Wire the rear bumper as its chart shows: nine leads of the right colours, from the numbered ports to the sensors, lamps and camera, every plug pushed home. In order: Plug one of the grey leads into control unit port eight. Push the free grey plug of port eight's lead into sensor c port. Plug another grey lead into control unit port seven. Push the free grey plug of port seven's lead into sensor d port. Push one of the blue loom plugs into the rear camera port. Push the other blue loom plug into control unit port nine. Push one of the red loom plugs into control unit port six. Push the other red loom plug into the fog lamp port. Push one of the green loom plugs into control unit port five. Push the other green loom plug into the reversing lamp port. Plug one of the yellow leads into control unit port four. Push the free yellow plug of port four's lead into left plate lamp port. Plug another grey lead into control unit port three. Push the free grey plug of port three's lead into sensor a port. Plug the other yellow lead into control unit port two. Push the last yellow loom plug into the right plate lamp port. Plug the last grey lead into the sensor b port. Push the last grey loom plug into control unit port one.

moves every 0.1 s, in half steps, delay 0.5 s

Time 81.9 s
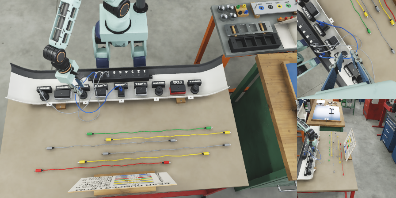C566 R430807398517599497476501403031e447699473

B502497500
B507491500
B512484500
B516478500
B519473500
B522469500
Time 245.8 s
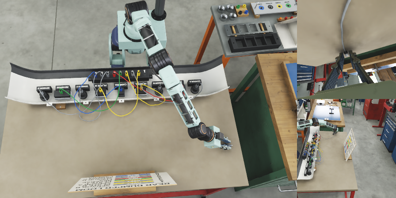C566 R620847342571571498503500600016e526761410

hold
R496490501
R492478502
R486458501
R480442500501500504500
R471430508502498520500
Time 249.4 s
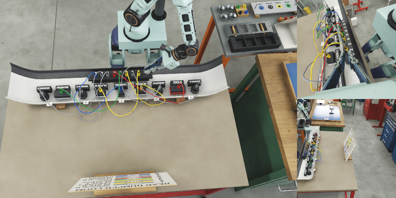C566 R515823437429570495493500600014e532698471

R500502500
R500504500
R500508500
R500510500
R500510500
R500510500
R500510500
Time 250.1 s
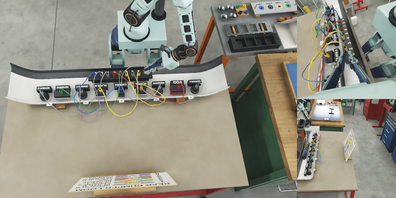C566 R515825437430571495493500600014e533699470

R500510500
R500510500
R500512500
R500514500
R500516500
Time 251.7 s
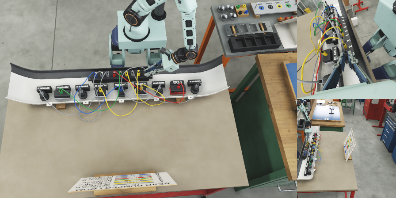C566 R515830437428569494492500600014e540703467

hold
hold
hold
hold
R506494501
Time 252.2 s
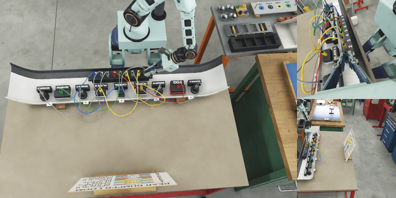C566 R515830437429570494492500600021e538702468

R516484501
R531466502
R540450505500500500505
R539424503
R537404503500500502525
R550402505
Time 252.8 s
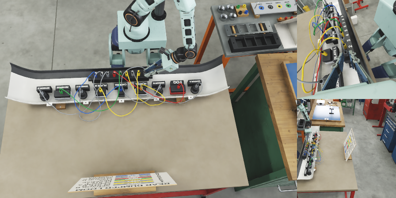C566 R515830437430571494492500600022e538702468

R564410504500502502533
R564428504
R554448504500500502512
R537466503
R523480502
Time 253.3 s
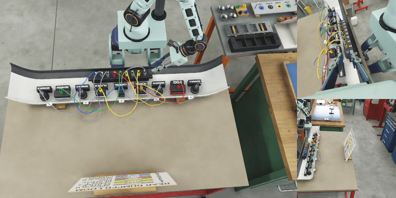C566 R526810438430571494492500600038e527695477

R510490500
hold
hold
hold
R498502500500500500540
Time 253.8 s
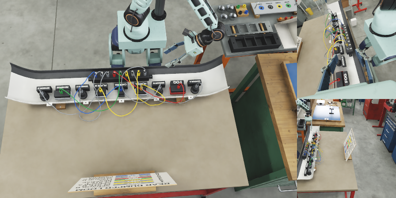C566 R540795439430571494492500600070e528695478

R498502500500500500540
R500500500500500500540
R500500500500500500540
R500500500500500500540
R500500500500500500540
R500500500500500500540
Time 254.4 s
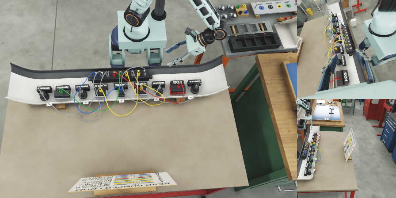C566 R541794439429570495492500600070e528695478

R500500500500500500540
R500500500500500500540
R500500500500500500530
hold
hold
hold
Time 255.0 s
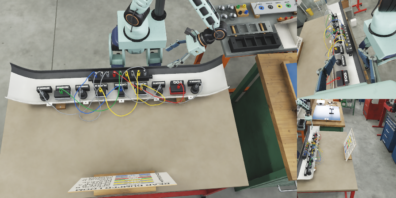C566 R541794439429570495492500600095e528695478

hold
hold
hold
hold
hold
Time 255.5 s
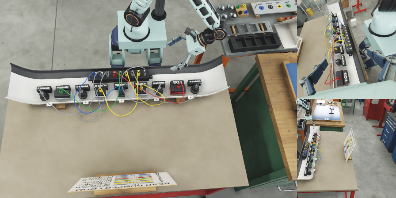C566 R541794439429570495492500600138e528695478

hold
hold
hold
hold
hold
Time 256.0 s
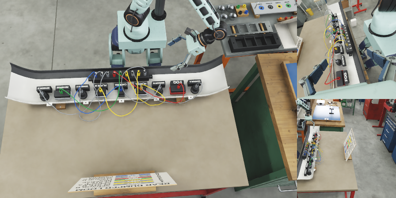C566 R541794439429570495492500600138e528695478

hold
hold
hold
hold
hold
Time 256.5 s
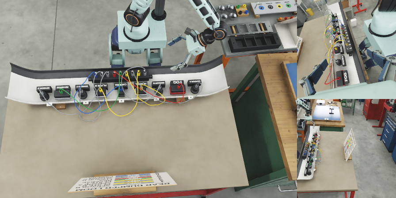C566 R541794439429570495492500600138e528695478

done
